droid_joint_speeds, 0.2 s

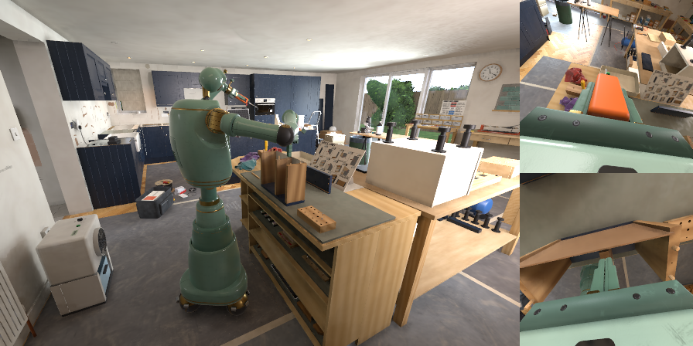R joints 77 48 -69 109 127 -126 103, 440 -232 1124, 1 0 -100, -2 -100 0, 0. L joints 26 87 23 110 109 -92 46, 443 494 1440, 88 2 -48, 1 -100 -2, 42. Torso joints 448. Base. Camera -253 -1272 1431, 41 85 -32, 90 -44 -1

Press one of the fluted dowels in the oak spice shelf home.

[0.12, 0.23, -0.09, 0.45, 0.22, 0.02, 0.24, 0.95, -0.01, 0.03, -0.02, 0.00, -0.01, 0.04, 0.00, 0.71, 0.001, 0.000, 0.000, 0.00]
